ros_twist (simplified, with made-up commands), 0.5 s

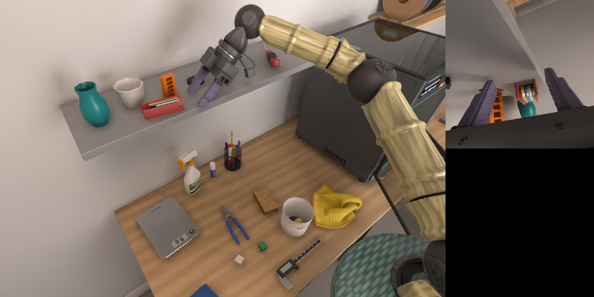R 682 124 540, 12 68 -73, -98 18 1, 66. Camera 156 411 916, 59 -41 -70, -58 -81 -1

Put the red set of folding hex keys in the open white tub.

twist: {linear: {x: -0.001, y: 0.042, z: 0.054}, angular: {x: -0.06, y: -0.04, z: -0.08}}
gripper: {position: 0.066}
